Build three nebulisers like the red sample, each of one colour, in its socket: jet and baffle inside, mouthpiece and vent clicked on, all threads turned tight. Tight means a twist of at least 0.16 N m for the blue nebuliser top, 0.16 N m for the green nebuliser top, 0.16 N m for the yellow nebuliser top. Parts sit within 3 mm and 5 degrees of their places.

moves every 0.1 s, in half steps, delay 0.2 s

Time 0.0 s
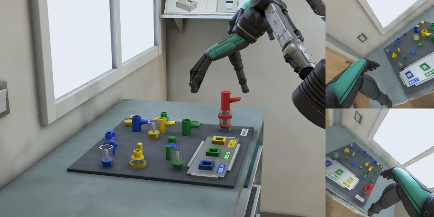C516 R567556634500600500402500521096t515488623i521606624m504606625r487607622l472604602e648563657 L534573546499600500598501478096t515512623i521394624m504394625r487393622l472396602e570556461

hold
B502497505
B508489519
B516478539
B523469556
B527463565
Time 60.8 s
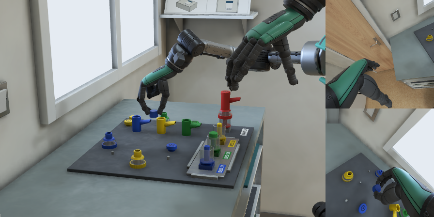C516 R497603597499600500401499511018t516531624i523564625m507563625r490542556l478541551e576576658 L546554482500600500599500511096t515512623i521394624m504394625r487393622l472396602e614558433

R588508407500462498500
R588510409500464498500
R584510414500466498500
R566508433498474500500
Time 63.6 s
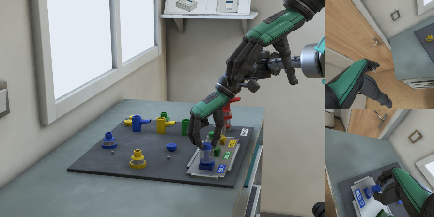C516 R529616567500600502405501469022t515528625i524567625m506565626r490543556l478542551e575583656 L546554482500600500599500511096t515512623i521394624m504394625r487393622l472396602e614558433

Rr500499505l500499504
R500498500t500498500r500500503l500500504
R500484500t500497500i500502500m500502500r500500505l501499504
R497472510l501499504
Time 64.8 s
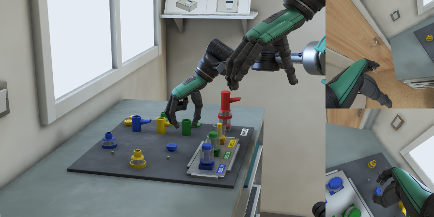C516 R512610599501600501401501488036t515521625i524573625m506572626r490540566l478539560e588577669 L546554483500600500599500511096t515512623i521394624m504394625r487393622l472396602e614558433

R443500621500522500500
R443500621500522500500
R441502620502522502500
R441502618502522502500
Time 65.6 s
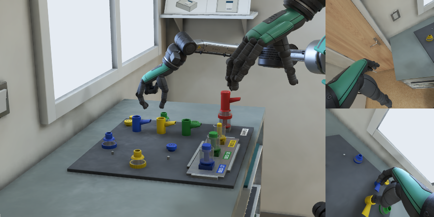C516 R488611647500600500402500519036t515521625i524573625m506572626r490541566l478539560e591577671 L546554482500600500599500511096t515512623i521394624m504394625r487393622l472396602e614558433

R447552605502520502500
R451556597502518502500
R461548578500516502500
R472534555502512502500
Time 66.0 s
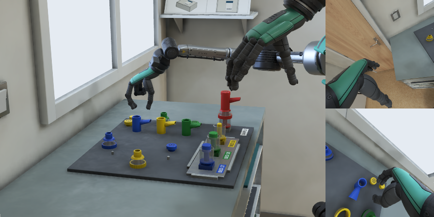C516 R477620669501600500406501533036t515521625i524573625m506572626r490541566l478539560e584579666 L546554482500600500599500511096t515512623i521394624m504394625r487393622l472396602e614558433

R483516526
R493506507
R498498498
R500498500500500500500
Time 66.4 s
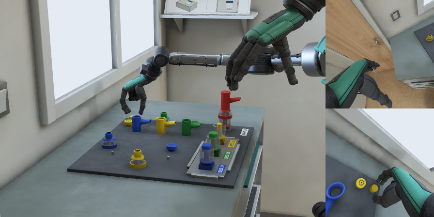C516 R472626679500600500408500539036t515521625i524573625m506572626r490541566l478539560e579580661 L546554483500600500599500511096t515512623i521394624m504394625r487393622l472396602e614558433

hold
hold
hold
hold
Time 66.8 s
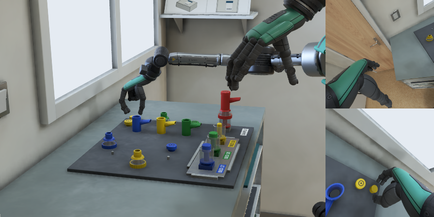C516 R472626679500600500408500539036t515521625i524573625m506572626r490541566l478539560e579580661 L546554482500600500599500511096t515512623i521394624m504394625r487393622l472396602e614558433

hold
R502498498
hold
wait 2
R498508498
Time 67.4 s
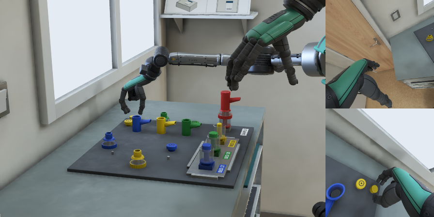C516 R472626679500600500408500539036t515521625i524573625m506572626r490541566l478539560e579580661 L546554482500600500599500511096t515512623i521394624m504394625r487393622l472396602e614558433

R496518498t500504500i500498500m501497500
R498526498t500506500i500496500m501495500
R500524500t500506500i500496500m500495500
R500514498t500505500i500496500m500494500
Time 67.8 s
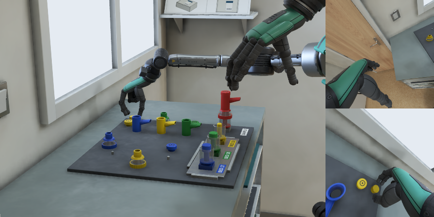C516 R472629678500600500408500539031t515524625i524571625m507570626r490541566l478539560e579581661 L546554482500600500599500511096t515512623i521394624m504394625r487393622l472396602e614558433

Rt500505500i500496500m500494500
Rt500505500i500496500m500494500
Rt500502500i500495500m500497500
Rt500500499i500495500m500500499
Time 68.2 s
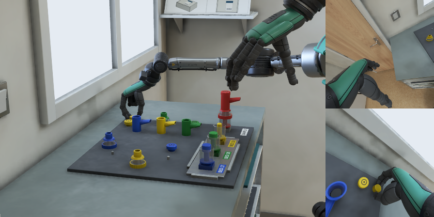C516 R472631678500600500408500539020t515529625i524566625m507564626r490541566l478539560e579582661 L546554482500600500599500511096t515512623i521394624m504394625r487393622l472396602e614558433

R500488500t500505499i500499500m500497499
R500470500t500511497i499499499m500495498r500500498l500500499
R516446486500494500500t501512497i499499499r500500497l501500497
R545432459500486500500i499497499m499495498
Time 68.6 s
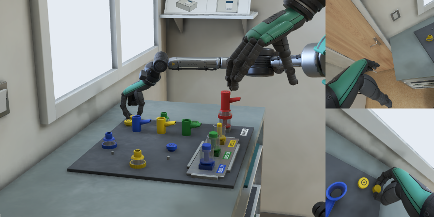C516 R472628678500600500408500539019t515530625i524565626m507563626r490541566l478539560e579581661 L546554483500600500599500511096t515512623i521394624m504394625r487393622l472396602e614558433

R571426437500478500500i500495499m499494498r500500497l501501497
R582422428500474500500r500500497
R584422427498472500500t500511497i499494498m500493497l500500498
R587432421498472498500t500512497r500500497l500500498
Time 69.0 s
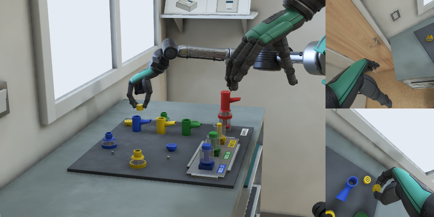C516 R485612666499600501403499525018t516531624i524565625m506563626r490541561l479540556e591577671 L546554483500600500599500511096t515512623i521394624m504394625r487393622l472396602e614558433

R592450415498470498500l500500498
R596468412498468498500m500494498r500501497l500501498
R598482410498466498500
R600494410500466498500r500501498l500501498
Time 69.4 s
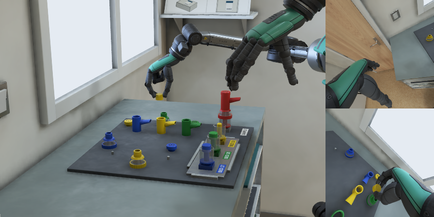C516 R501604651499600500400499507017t516531624i523565625m506562625r490541559l479540553e604573679 L546554482500600500599500511096t515512623i521394624m504394625r487393622l472396602e614558433

R600500408500466498500
R600504408498466498500
R598508408498466498500r499501499l500501499
R596510410498468498500
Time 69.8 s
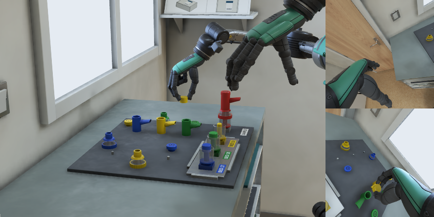C516 R521603634499600501401499485017t516531624i523565625m506562626r490541557l478541551e616569683 L546554482500600500599500511096t515512623i521394624m504394625r487393622l472396602e614558433

R590512415498470498500
R571510433498476498500
R549508455498484498500
R524504478
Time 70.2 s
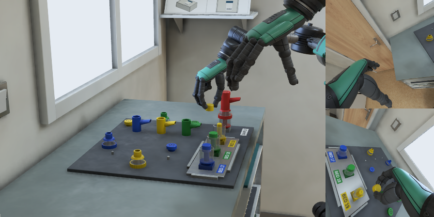C516 R538605618500600501406500466017t516531624i523565625m506562626r490542556l478542551e624566684 L546554482500600500599500511096t515512623i521394624m504394625r487393622l472396602e614558433

R509502493498496500500
hold
hold
R502520500
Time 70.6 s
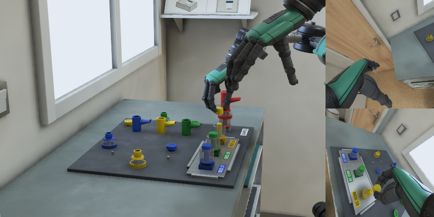C516 R542606615500600500408500462017t516531624i523565625m506562626r490542556l478542551e625565684 L546554482500600500599500511096t515512623i521394624m504394625r487393622l472396602e614558433

R504538502
R504544502
R502534502
R500528500
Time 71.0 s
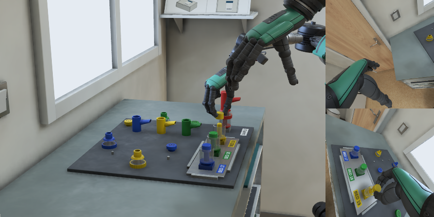C516 R542612615500600500408500462017t516531624i523565625m506562626r490542556l478542551e626565684 L546554482500600500599500511096t515512623i521394624m504394625r487393622l472396602e614558433

R500522500t499512497r500501499
R500514500
hold
hold
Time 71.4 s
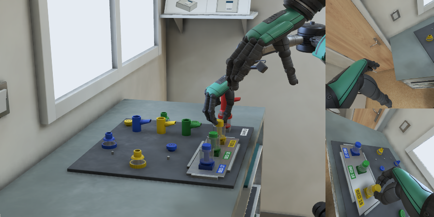C516 R542616615500600499408500462017t515531625i523565625m506562626r490543556l478542551e626565684 L546554482500600500599500511096t515512623i521394624m504394625r487393622l472396602e614558433

hold
R500498500t500506499i500497500m500497499
R500496500t501500500i500500501m500499500
Rt500499500i500501500m500501500
Rt500499500i500502500m500502500
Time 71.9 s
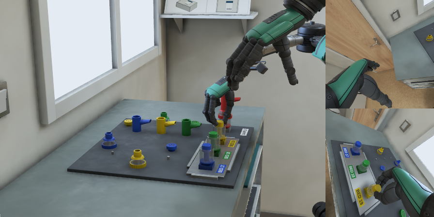C516 R542616615500600499408500462018t515530625i524565625m506563626r490543556l478542551e626565684 L546554482500600500599500511096t515512623i521394624m504394625r487393622l472396602e614558433

Rt500499499i500502499m500503499
Rt500498500i500503500m500503500
Rt500494500i500506500m500506500r500499504l500498503
Ri500505500l500499503
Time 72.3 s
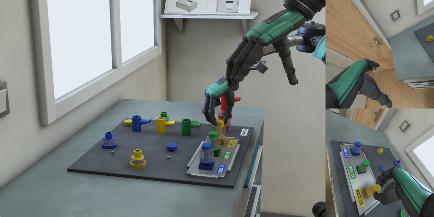C516 R542616615500600500408500462023t515528625i524567625m506565625r490543556l478542551e626565684 L546554482500600500599500511096t515512623i521394624m504394625r487393622l472396602e614558433

Ri500502500r500498507l501498506
Ri500499500l501500504
R500492500i500499500r500501503l500500503
R500478500r500500502l500500502
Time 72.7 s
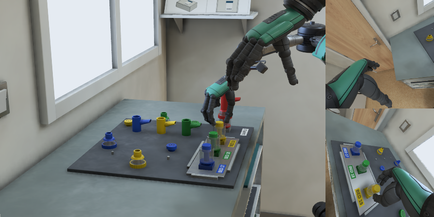C516 R542616615500600500408500462033t515523625i524571625m506571626r490541562l478540556e626565684 L546554482500600500599500511096t515512623i521394624m504394625r487393622l472396602e614558433

R482468522500510500500r500500502
R449472563500528500500r500499503
R424480594500542500500r500499501l501500501
R419488604500546500500r500499501
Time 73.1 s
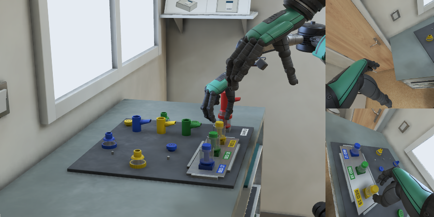C516 R538611620500600500405500469033t515523625i524571625m506571626r490541565l478540558e626565684 L546554482500600500599500511096t515512623i521394624m504394625r487393622l472396602e614558433

R421492600500544500500l500499501
R421498598502544500500l500499501
R421506596502544500500
R424514594502542500500
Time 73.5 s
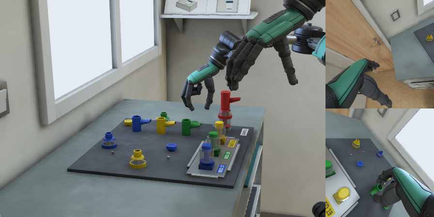C516 R524610638500600499400500495033t515523625i524571625m506571626r490540566l478539559e620568683 L546554483500600500599500511096t515512623i521394624m504394625r487393622l472396602e614558433

R426526593502540500500e455520491
R430538589502540500500
R440538574502534502500
R456536554502526502500
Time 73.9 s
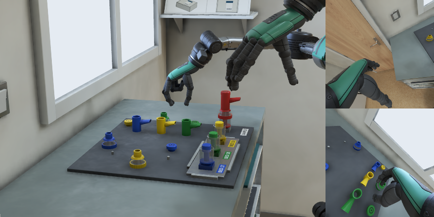C516 R508613656501600499403501524033t515523625i524571625m506571626r490540566l478539560e610572681 L546554482500600500599500511096t515512623i521394624m504394625r487393622l472396602e614558433

R472524533502514502500
R488512515502506500500
hold
hold
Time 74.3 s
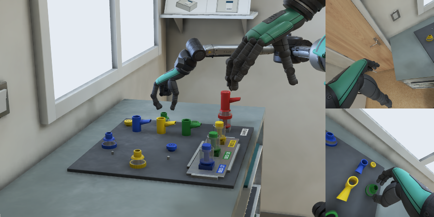C516 R500619666500600499408501538033t515523625i524571625m506571626r490540566l478539560e605575679 L546554482500600500599500511096t515512623i521394624m504394625r487393622l472396602e614558433

hold
R498510500
R498520498t500504499i500498500m500496499
R498526498t500507499i500495500m500494499
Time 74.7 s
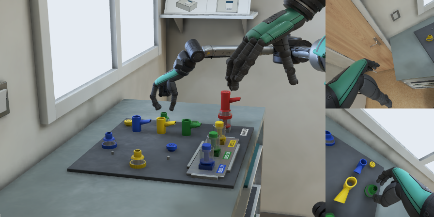C516 R500619666500600500408500539033t515523625i524571625m506571626r490540566l478539560e605575679 L546554482500600500599500511096t515512623i521394624m504394625r487393622l472396602e614558433

R500524500t500506500
R500516500i500495500m500496500
Rt500503500i500495500m500496500
R500500500t500504500i500495500m500496500
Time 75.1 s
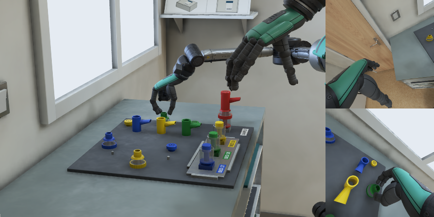C516 R500624666500600500408500539022t515529624i524566625m506565625r490540566l478539560e605576679 L546554482500600500599500511096t515512623i521394624m504394625r487393622l472396602e614558433

Rt500504500i500495500m500496500
Rt499500500i500497500m500498500
Rt500507498i499497499m500498499r500500499l500500499
Rt501516495i499494498m500495498r500500497l501500497
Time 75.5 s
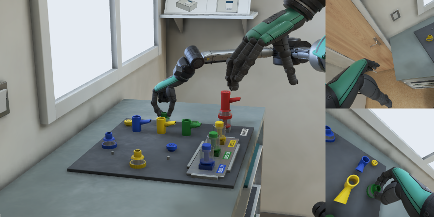C516 R500625666500600500408500539016t515530625i524562626m506562625r490540566l478539560e605576679 L546554482500600500599500511096t515512623i521394624m504394625r487393622l472396602e614558433

Rt502521492i498492496m500492496
R500496500t502519493r500500497l501501497
R500478500t502519494i498490497m499490496r500500497l501501497
R503452492r500500497
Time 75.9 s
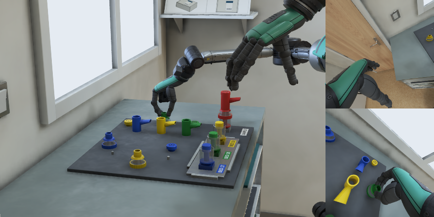C516 R500625666500600500408500539013t515533624i524562625m507561625r490540563l479539557e605576679 L546554482500600500599500511096t515512623i521394624m504394625r487393622l472396602e614558433

R519426458500488502500i499489497r500500497l500500498
R537410417500476500500
R547406396500470500500t502519493r500501497l500500498
R550410393500468500500
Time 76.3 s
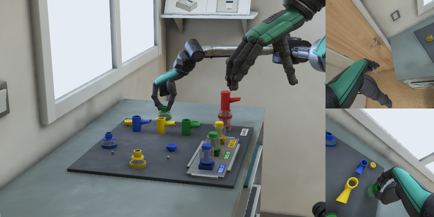C516 R502615661500600500406500534013t515533624i524561625m506561625r490540560l479540554e607573680 L546554483500600500599500511096t515512623i521394624m504394625r487393622l472396602e614558433

R550428391498468500500
R553446383498464498500r500501499l500501499
R555470377498462498500
R558486371500462498500
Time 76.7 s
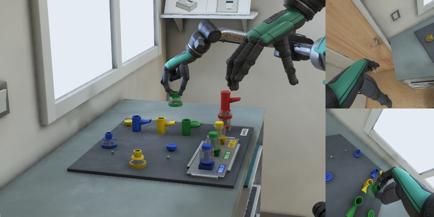C516 R513597637499600500401499510013t515533624i525561625m506561625r490541558l479540552e607571680 L546554482500600500599500511096t515512623i521394624m504394625r487393622l472396602e614558433

R560498370500462498500r499501499l500501499e477498491
R558504369498462498500
R558508373498462500500
R555514379498464500500r500502499
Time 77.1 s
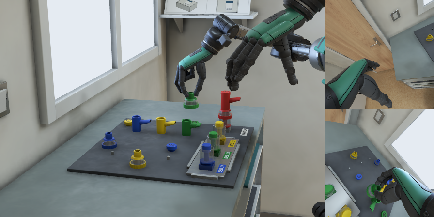C516 R524596615500600501401500487013t515533624i525561625m506561625r490542557l478541551e603571678 L546554482500600500599500511096t515512623i521394624m504394625r487393622l472396602e614558433

R545512402498470500500
R532510431498480498500
R516504463498490500500
R507502487500496500500
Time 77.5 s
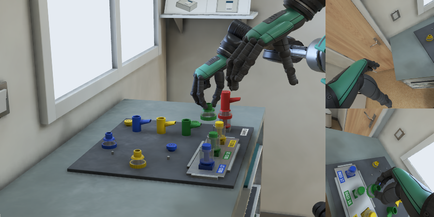C516 R534598593500600500406500466013t515533624i525561625m506561625r490543556l478542551e595573674 L546554482500600500599500511096t515512623i521394624m504394625r487393622l472396602e614558433

hold
hold
hold
hold
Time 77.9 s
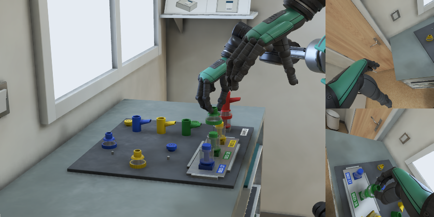C516 R535599590500600500407500463013t515533624i525561625m506561625r490543556l478542551e594574674 L546554483500600500599500511096t515512623i521394624m504394625r487393622l472396602e614558433

R500516502498500502500
R501532506498500504500
R501540506
R502534504
R500528500
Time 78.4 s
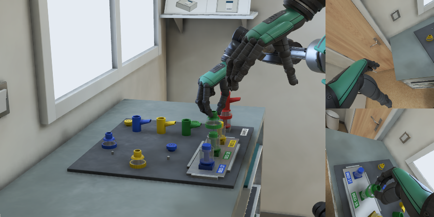C516 R535604591498600499407498463013t515533624i525561625m506561625r490543556l478542551e597575675 L546554482500600500599500511096t515512623i521394624m504394625r487393622l472396602e614558433

R500522500
R500520500
R502516500t502518494i497489496
R502512500
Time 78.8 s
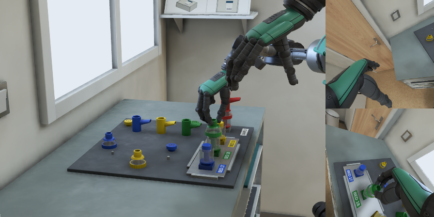C516 R535609591498600499407498463013t515533624i525561625m506561625r490543556l478542551e598576676 L546554482500600500599500511096t515512623i521394624m504394625r487393622l472396602e614558433

hold
hold
hold
R500502500500526500500
R500502500500556500500
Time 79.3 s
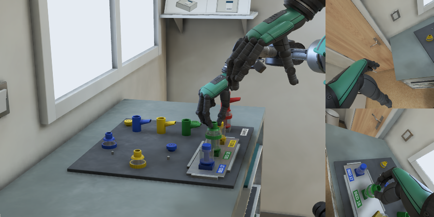C516 R536610591498600499407498463013t515533624i523561625m506561625r490543556l478542551e598576676 L546554482500600500599500511096t515512623i521394624m504394625r487393622l472396602e614558433

R502502496500586500500
R500502496500604500500e410516434
R500502496500616500500e400496419
R500502496502616500500e404452415
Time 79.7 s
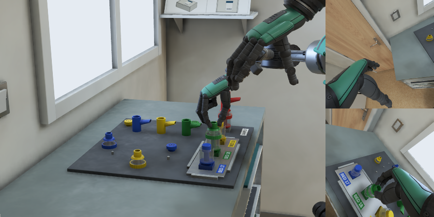C516 R536610591498600499400498503013t515533624i523561625m506561625r490543556l478542551e587579669 L546554483500600500599500511096t515512623i521394624m504394625r487393622l472396602e614558433

R500502496502604500500e425406426
R500500498502590500500e449384434
R500500500502586500500e465386436
R500500500502596498500e470400424 Le506498499
